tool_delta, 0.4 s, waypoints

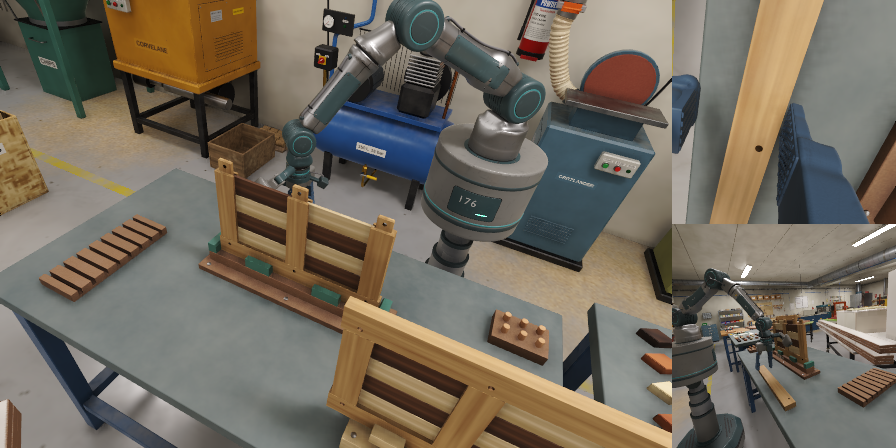R -43 700 895, 1 100 0, -45 1 -89, 62. Base. Camera 1535, 7 63 78, 99 -10 0

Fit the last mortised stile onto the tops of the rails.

R497506561499499502501 B500500500
